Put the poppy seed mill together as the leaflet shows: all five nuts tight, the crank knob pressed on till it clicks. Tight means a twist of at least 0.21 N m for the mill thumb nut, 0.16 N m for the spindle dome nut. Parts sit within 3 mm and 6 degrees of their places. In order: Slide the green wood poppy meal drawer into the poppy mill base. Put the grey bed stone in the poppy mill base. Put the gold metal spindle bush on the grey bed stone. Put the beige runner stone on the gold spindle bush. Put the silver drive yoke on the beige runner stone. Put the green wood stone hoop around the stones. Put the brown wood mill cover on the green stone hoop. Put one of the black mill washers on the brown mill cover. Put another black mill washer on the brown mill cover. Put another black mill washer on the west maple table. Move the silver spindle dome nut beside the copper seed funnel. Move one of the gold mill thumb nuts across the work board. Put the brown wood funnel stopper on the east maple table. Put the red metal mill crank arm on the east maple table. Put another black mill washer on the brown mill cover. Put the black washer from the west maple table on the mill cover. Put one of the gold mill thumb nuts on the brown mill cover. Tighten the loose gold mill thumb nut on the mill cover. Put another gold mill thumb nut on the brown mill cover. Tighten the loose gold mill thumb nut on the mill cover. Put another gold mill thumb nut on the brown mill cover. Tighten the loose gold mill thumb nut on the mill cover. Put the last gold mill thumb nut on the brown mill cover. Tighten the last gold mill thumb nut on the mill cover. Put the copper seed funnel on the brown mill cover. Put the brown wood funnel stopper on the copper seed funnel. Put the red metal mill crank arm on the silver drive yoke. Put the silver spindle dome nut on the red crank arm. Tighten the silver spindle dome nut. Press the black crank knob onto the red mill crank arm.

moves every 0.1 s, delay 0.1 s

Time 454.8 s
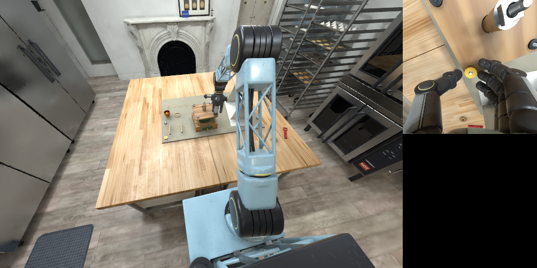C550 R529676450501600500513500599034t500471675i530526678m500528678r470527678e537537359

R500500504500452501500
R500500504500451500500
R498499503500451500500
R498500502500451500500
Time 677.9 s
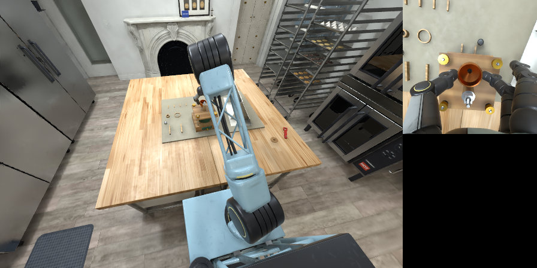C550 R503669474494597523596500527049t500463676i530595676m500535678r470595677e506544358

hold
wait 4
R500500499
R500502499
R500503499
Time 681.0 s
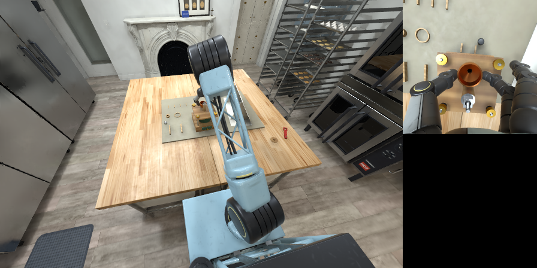C550 R504672474494597523596500528052t500461676i530595676m500536678r470595677e506545359

Rt500499500m500501500
hold
Rt500495500i500502499m500505500r500502499
Rt500492500i500515492m500507500r500515491
Rt500493500i500517491m500506500r500521487
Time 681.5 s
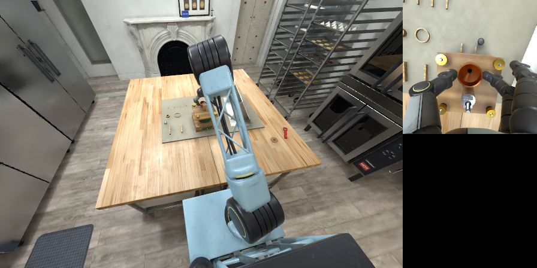C550 R504672474494597523596500527056t500460676i530595676m500539678r470595677e506545359

Rt500496500i500516490m500503500r500520487
Rt500499500i500515489r500514491
Ri500512490r500510493
R500496500i500509493r500506495
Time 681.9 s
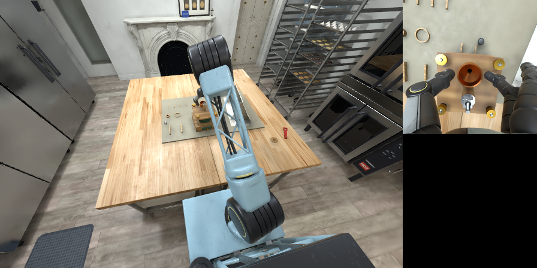C550 R504672474494597523596500527067t500454676i530615664m500544678r470618663e506545359

R500490500r500503497
R500485500r500503497
R500483500
R500487500
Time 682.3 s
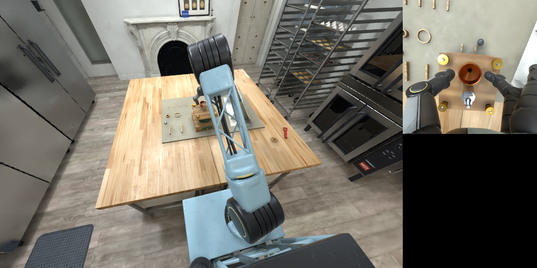C550 R503668474494597523596500527067t500454676i530624657m500544678r470621660e506544358

R501493500i500501500
hold
hold
hold
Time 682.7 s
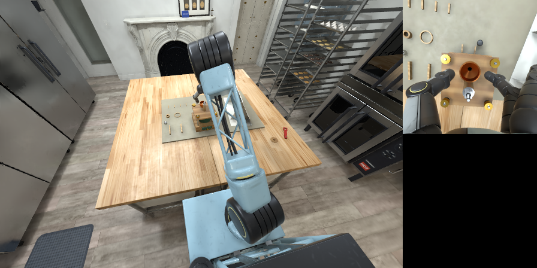C550 R504665474494597523596500527067t500454676i530625656m500544678r470622659e506542357

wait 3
Rt500498501m500503501
Rt500486504m500514503
Rt500470504m500530503
Rt500459500m500539500
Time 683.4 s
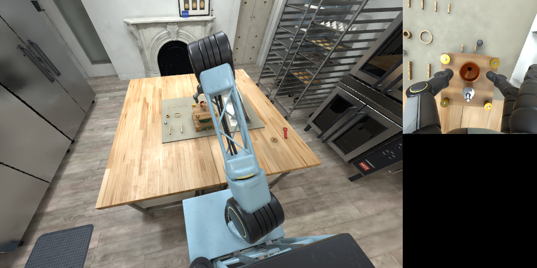C550 R504665474494597523596500527084t500446678i530624658m500553681r470622659e506542357

Rt500470498m500532497
hold
Rt500490497
hold
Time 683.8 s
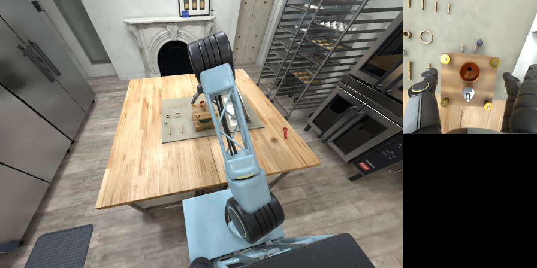C550 R504665474494597523596500527152t500412678i530624658m500590679r470622659e506542357

Rt500497498
R500494500t500503499m500497499r500502498
R500484500t500507499m500493499
R503469499500501500500t500509499m500491499
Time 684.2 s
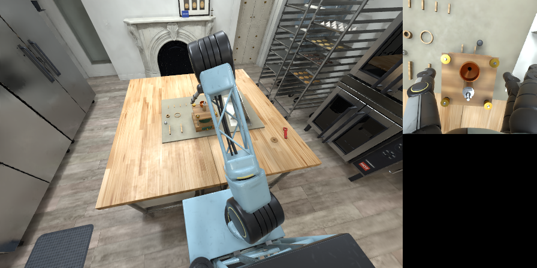C550 R504663474494597523596500527152t500410676i530624658m500588679r470622660e506542357

R507457497t500510500m500491500r500503497
R515452493499503500500t500510500m500490500
R526454489498505500500t500508500m500490500
R537464486498507500500t500507500m500489500
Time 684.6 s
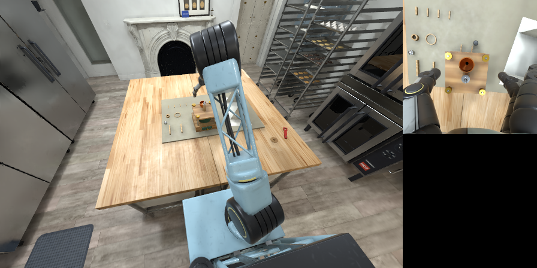C550 R508646472494597523597500524130t500422676i530624658m500575678r470621660e508536351

R546477483497508500500t500506500m500489500
R552489481497509499500t500506499m500489500
R553498480497509499500t500507499m500489500
R552503479497509499500t500508499m500489500
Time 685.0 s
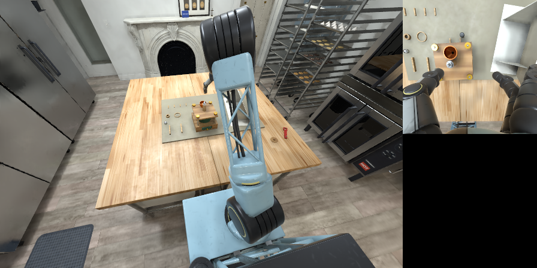C550 R528637464497598521599500512109t500429676i530624658m500562678r470621661e515528344

R552505479497510500500t500508500m500489500
R553504480497510500500t500509500m500488498
R554504480497509500500t500509500m500488492
R553505480496509499500t500509500m500489488
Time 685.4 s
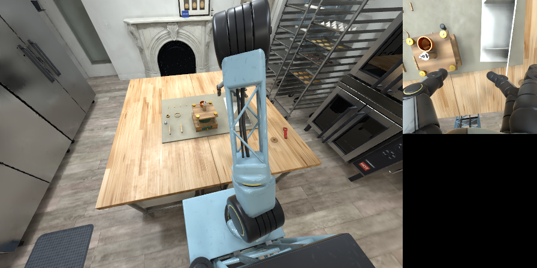C550 R550639455500598517600501498086t500438676i530624658m500547677r470621661e521525342

R553504480497510499500t500509500m500490485
R552504480497510500500t500509500m500491490e512500502
R552504479497509500500t500510495m500490494e513501504
R553505480497509500500t500511490m500490498e515501505
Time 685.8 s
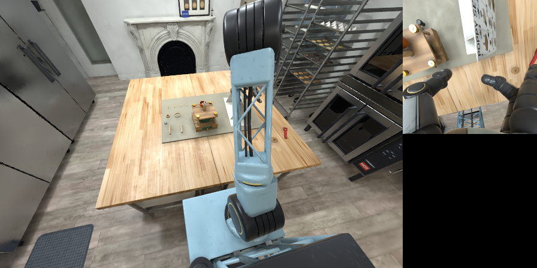C550 R573641447502599513599500484061t500449676i530624658m500533661r470621661e528524342

R553505480497510500500t500511485m500494499e516502506
R553505479497510500500t500510486m500496500
R553505479497509500500t500510491
R553504479498509501500t500508496
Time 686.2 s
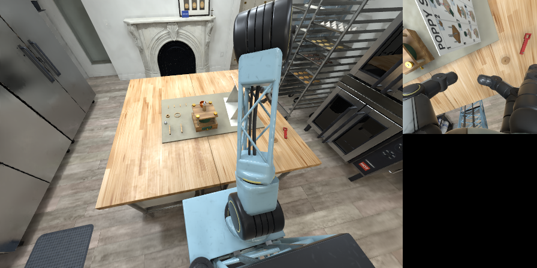C550 R595643438502600509595500470038t500464660i530624658m500525660r470621661e535525344

R553504479498510501500t500507499m500499500
R553504479497510501500t500505501
R553505480497509500500t500504501r500505496
R553508480498509500500
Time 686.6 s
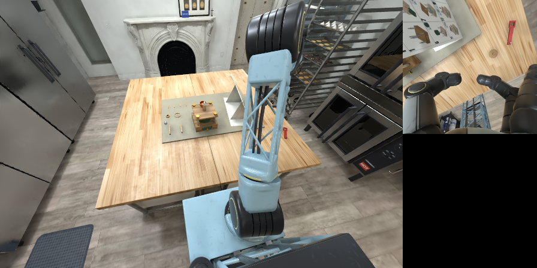C550 R617645429502600505590501457030t500471658i530624658m500524660r470621660e544527348

R552511480498509501500t500502500
R549518480498509501500r500501499
R544528483498508501500
R536538486499507501500
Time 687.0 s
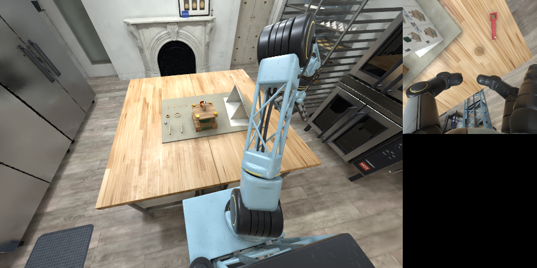C550 R638651420500600501584500446028t500473658i530624658m500524660r470625657e555533353

R527546490499505500500
R517552493
R508555497500502499500
R503556498
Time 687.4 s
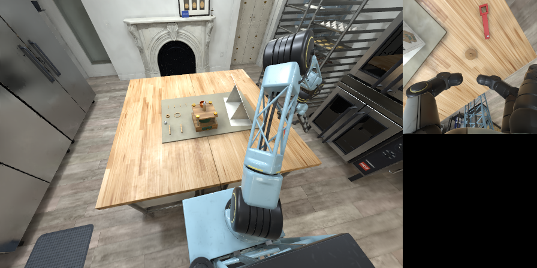C550 R649671416499600500580500441027t500474658i530624658m500524660r470625657e565543361

R500556499e510526519
R499556500e510527519
R499554500e511527517
R499546500e511524514
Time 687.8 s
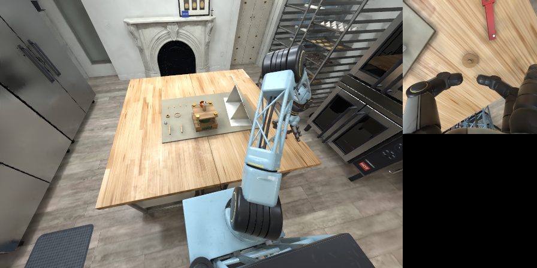C550 R649695416500600499580500440027t500474658i530624658m500524660r470625657e571554370

R499534500e508518509
R499520500501500500500e505510505
hold
hold
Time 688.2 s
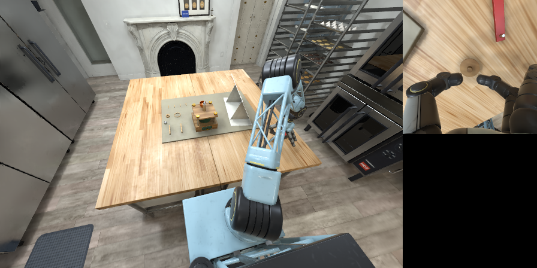C550 R649708416500600500580500440027t500474658i530624658m500524660r470625657e574562374

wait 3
R500500500
hold
hold
R500510498
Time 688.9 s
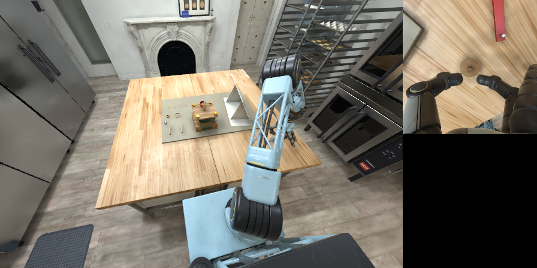C550 R649708416500600500580500440027t500474658i530624658m500524660r470625657e574562374

R500519497
R500524498
R500522499
R499518499
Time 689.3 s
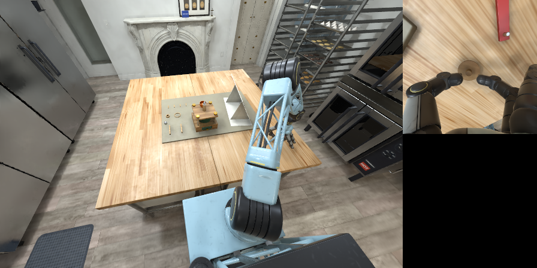C550 R649714415500600500580500440027t500474658i530624658m500524660r470625657e576566376

R500512500
R500505500
hold
hold
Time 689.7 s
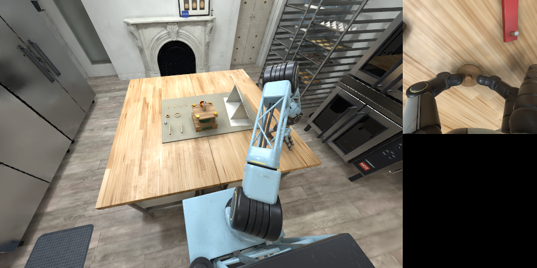C550 R649720415500600500580500440027t500474658i530624658m500524659r470625657e578569377

hold
Rt500503501m500497501
Rt500504501m500496501
Rt500504500m500496501
Rt500504500m500495500
Rm500495500
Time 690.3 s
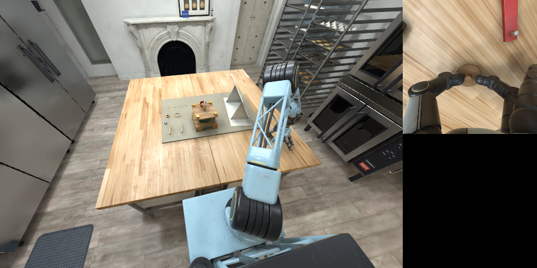C550 R649719415500600500580500440020t500477658i530624658m500520660r470625657e578569377

Rt500498500m500495500
R500502500m500496500
Rt500499500m500499500
Rt500503500i500499501m500498499r500496503
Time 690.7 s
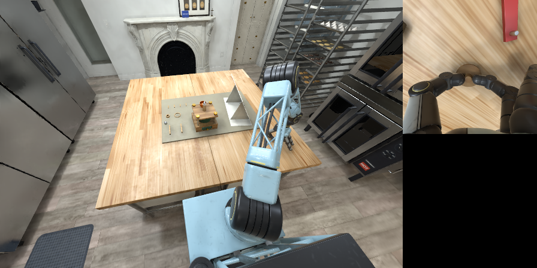C550 R649720415500600500580500440014t500477657i530624658m500515659r470625657e578569377

Rt500504499i500494505m500496498r500493506
Rt500504499i500490508r500493506
Rt500504499m500495498r500492506
Rt500504499i500492506r500492506
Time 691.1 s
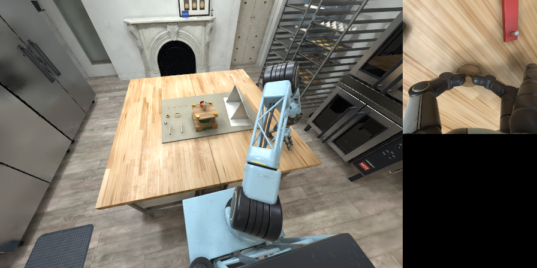C550 R649720415500600500580500440012t500479657i530618663m500514659r470619662e578569377

Ri500492505m500495498r500492506
Rt500504499i500492505r500492505
R499499500i500492505r500492505
R499496500i500492505r500492505
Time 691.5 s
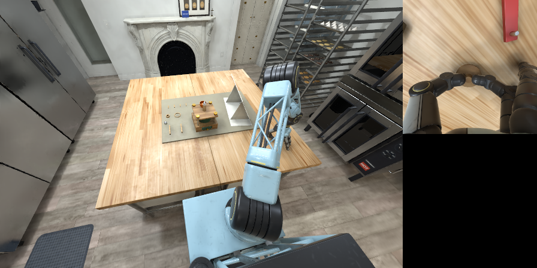C550 R649720415500600500580500440011t500479657i530608670m500514659r470609669e578569377

R499492500i500493504m500494498r500492505
R500489500
R501482500
R501472500i500498501r500499500
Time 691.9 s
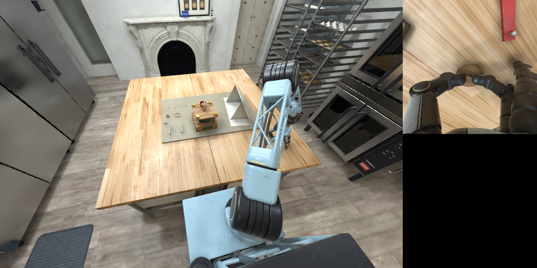C550 R649717415500600500580500440011t500480657i530600674m500514659r470600674e577567376

R500460499
R499451499
R499446500i500498501m500494497r500498501
R500444500
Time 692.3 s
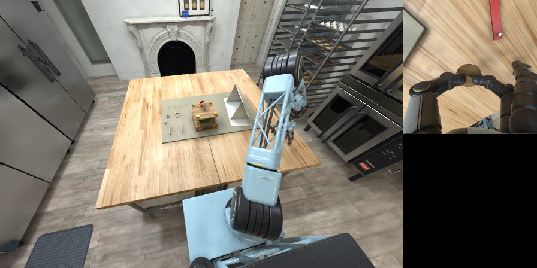C550 R649701415500600501580500440011t500480657i530599675m500514659r470599675e573558372

R500444500
R500444500
R499444501499499500500
R496444502
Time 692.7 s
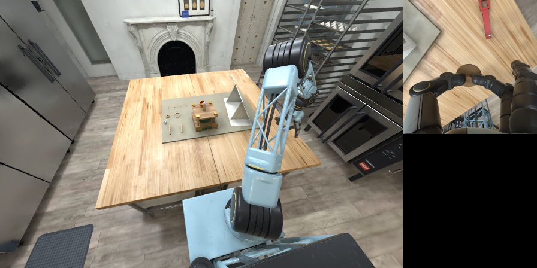C550 R649678415500600501580500440011t500480657i530598676m500514659r470597676e567546364

R489446505
R480450508499498500500e479482485
R470457512499497500500e476484487
R461466516499496501500e475485488
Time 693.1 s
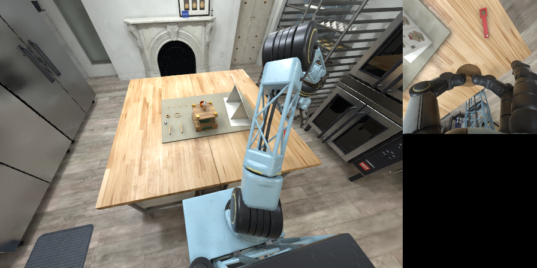C550 R645655417501600500581500441011t500480657i530598676m500514659r470597676e560536356

R455476519500495501500e474488491
R451485521500495500500e474491493
R448492522499495500500
R447495521499495501500
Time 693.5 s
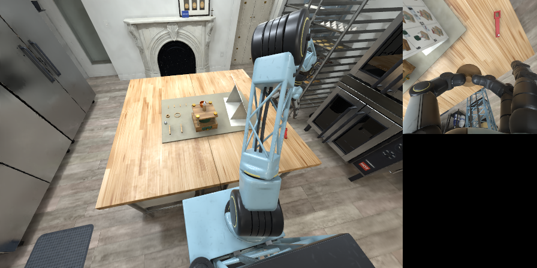C550 R627644425500600501584500446011t500480657i530598676m500514659r470597676e549531352

R448497521500494501500
R448497521500494500500
R448497521500495500500
R448497521500495501500
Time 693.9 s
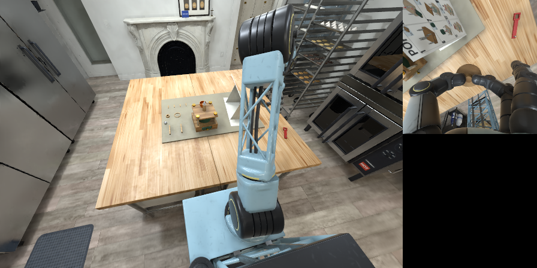C550 R605642434500600500588500453011t500480657i530598676m500514659r470597676e539529350

R448497521500495501500
R448496521500495500500
R448496521500495500500
R448497520500495501500
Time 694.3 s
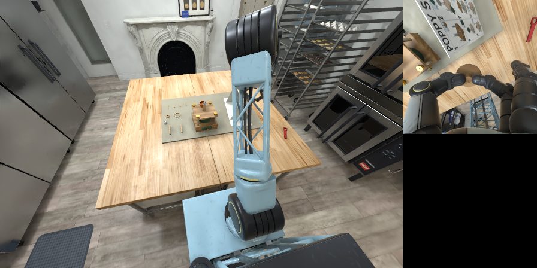C550 R582641443500600500592500460011t500480657i530598676m500514659r470597676e530529349

R449497521500495501500
R448497521500495501500
R448497521501495500500
R448497520501494500500
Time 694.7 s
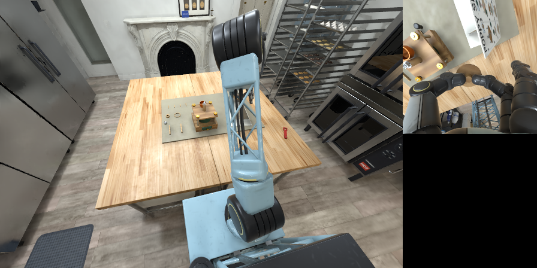C550 R561639451500600500594500467011t500480657i530598676m500514659r470597676e522532351

R448496520500494501500
R449497521500495501500
R449498521500495500500
R448499520500495500500
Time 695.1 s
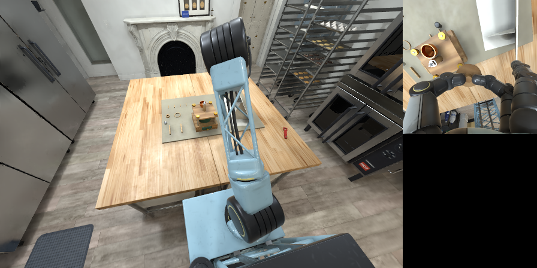C550 R539638460500600500597500474011t500480657i530598676m500514659r470597676e515536353

R448502521501495501500e480518511
R451510520500495501500
R455522518500495501500
R463534515501496500500
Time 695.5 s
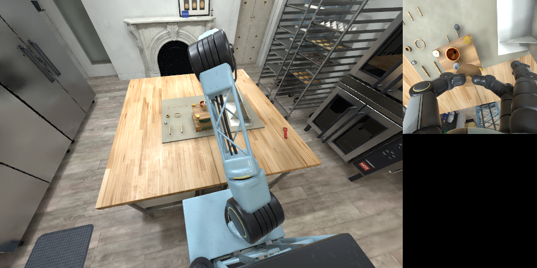C550 R517639469500600500598500481011t500480657i530598676m500514659r470597676e506543358

R472543511
R483548506500499501500
R492544503500499501500
R499533502
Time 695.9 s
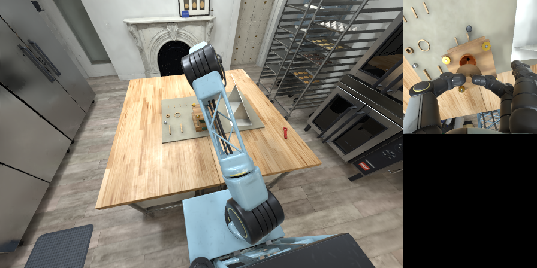C550 R504656474500600499599500485011t500480657i530597676m500514659r470597676e501554365

R500519500
R501508499
hold
hold
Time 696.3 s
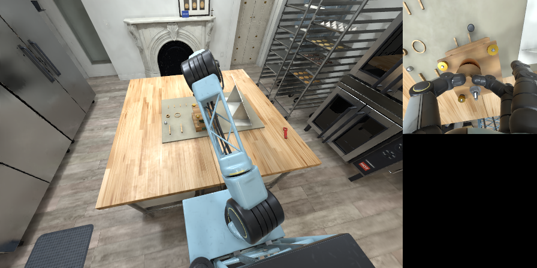C550 R504666475500600499599500486011t500480657i530597676m500514659r470597676e500557367

hold
hold
R500500500
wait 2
R500506501
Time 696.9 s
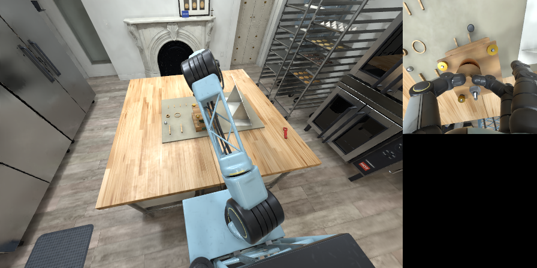C550 R504665475500600500599500486011t500480657i530597676m500514659r470597676e500557367

R501511501
R501513501
R500509500
R500505500
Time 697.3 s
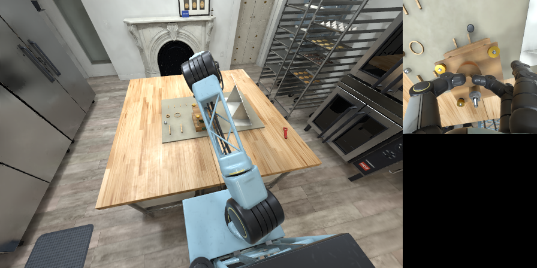C550 R504670475500600500599500486011t500480657i530597676m500514659r470597676e500559368

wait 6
Rt500502499m500497498
Rt500499500m500499500
Rm500501500
Rt500499500
Rt500499500m500501500
Rt500498500m500502500
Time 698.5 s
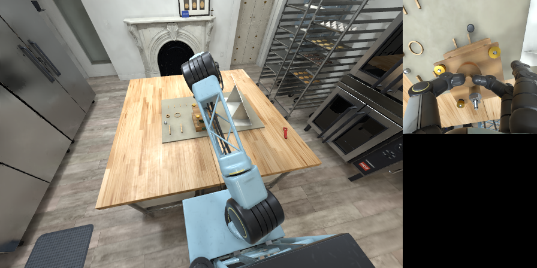C550 R504670475500600500599500486013t500478657i530597676m500515659r470597676e500559368

Rt500494500i500502499m500506500r500502499
Rt500490501i500514492m500512500r500514492
Rt500489502i500520487m500513501r500517490
Rt500491502i500519487m500512501r500516490
Rt500494501i500513490r500513490
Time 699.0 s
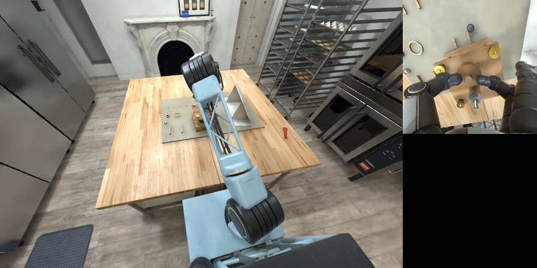C550 R504670475500600500599500486031t500471658i530609669m500525659r470608670e500559368

Rt500491500i500510492m500502500r500512490
Rt500498500m500497501
Rt500502500
hold
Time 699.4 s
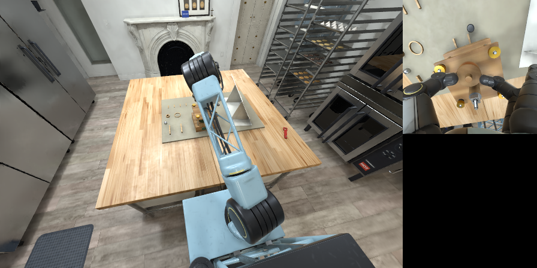C550 R504670475500600500599500486043t500463658i530625657m500530660r470623658e500559368

Rm500498500
Rt500504500
Rt500501500
Rt500503499i500498502m500496499r500497503
Rt500504499i500493506m500493498r500493506
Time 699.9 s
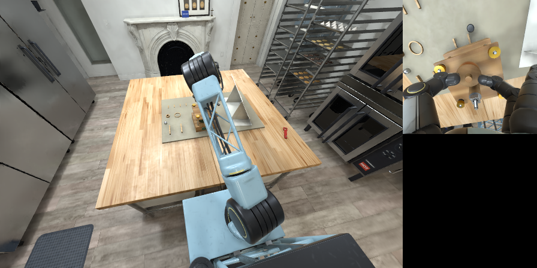C550 R504670475500600500599500486035t500468658i530625657m500527660r470625657e500559368

Rt500504499i500491508
Rt500504499i500492507m500495498r500492506
Rt500501501i500505495m500505502r500506495
Ri500506494
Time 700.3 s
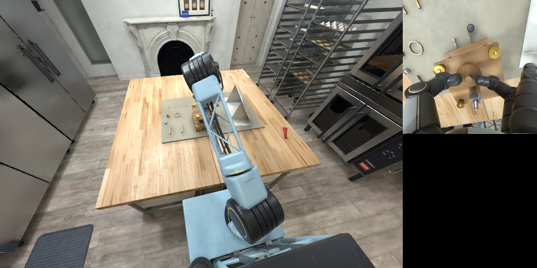C550 R504671475500600500599500486024t500472657i530617664m500520657r470617664e500559368

Ri500509492r500507494
R500494500i500507494
R500484500m500502501
R500469499
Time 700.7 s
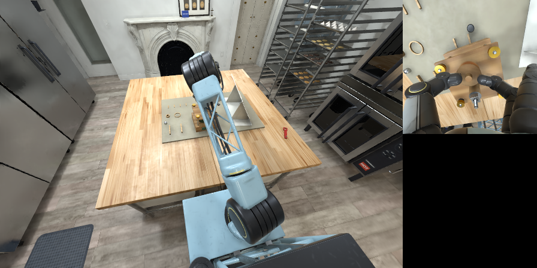C550 R504669475500600500599500486030t500472658i530623659m500526660r470624657e500559368

R500454499
R502445500
R506443499
R514447497m500499500
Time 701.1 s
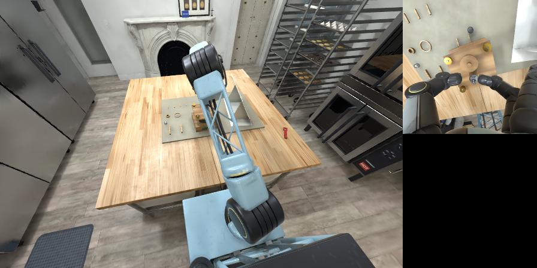C550 R505649475500600500599500486031t500472658i530625657m500526660r470625657e502552364

R526452494500501500500
R538464492
R549480490499502500500
R555495488499502500500
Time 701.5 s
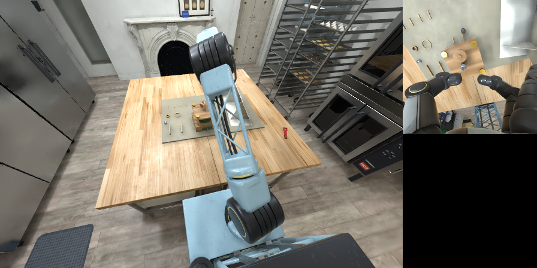C550 R517631472500600501599500485031t500472658i530625657m500526660r470625657e508544359

R556505488e517490496
R555509487500502500500
R555512488
R556512488500502499500
